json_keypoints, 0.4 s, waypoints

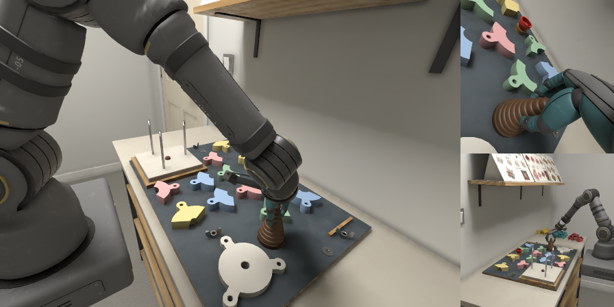R 467 -156 83, 0 0 -100, 94 35 0, 27, tips 13 19 105, 18 58 106, 3 58 105. Base. Camera 169 -379 409, 53 72 -45, 82 -57 5
{"arm": {"points": [467.1, -156.7, 203.0, 444.8, -164.5, 83.1, 488.8, -148.3, 83.0], "thumb": [12.9, 18.8, 104.5], "index": [18.0, 58.0, 105.7], "middle": [3.3, 58.4, 105.4]}, "base": [0.0, 0.0, 0.000]}

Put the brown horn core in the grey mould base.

{"arm": {"points": [467.5, -156.0, 214.1, 452.1, -161.3, 94.2, 482.0, -150.3, 94.1], "thumb": [13.9, 32.8, 101.5], "index": [17.2, 46.8, 102.7], "middle": [3.3, 52.2, 103.3]}, "base": [-0.1, 0.2, 0.000]}
